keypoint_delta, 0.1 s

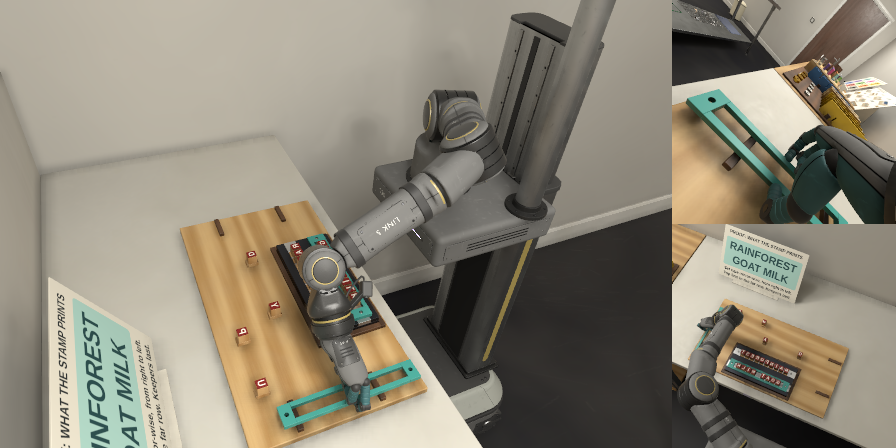R 56 729 464, 0 100 0, 40 0 -92, 19, tips 13 17 91, 14 60 92, 5 37 55. Base. Camera 754, 3 63 77, 100 -5 0

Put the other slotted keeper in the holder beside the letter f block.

R500467500506501487495500514t501511497i502489496m500500499 B500500500
